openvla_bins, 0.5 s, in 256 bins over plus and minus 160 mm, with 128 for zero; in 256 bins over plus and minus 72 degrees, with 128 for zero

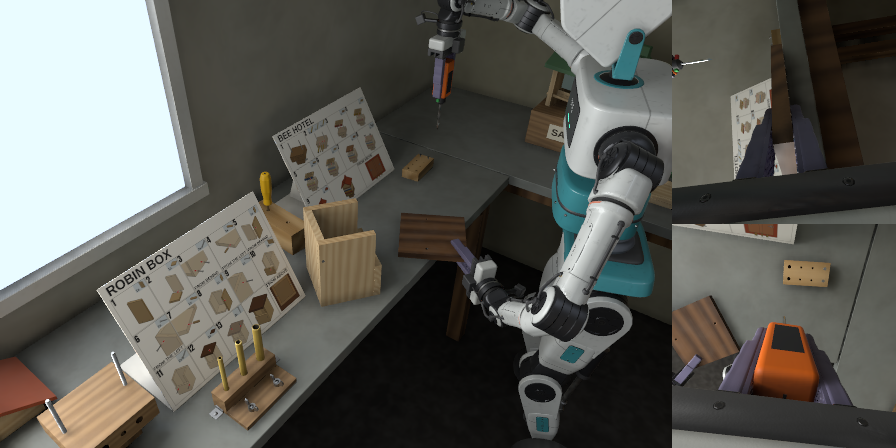R 311 -392 1585, 1 80 60, 62 -48 62, 42. L 337 66 1515, -30 -58 76, 1 80 61, 18. Base. Camera 985, -1 -79 -61

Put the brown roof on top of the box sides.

128 128 128 128 128 128 64 108 95 90 130 124 128 0 128 128 128
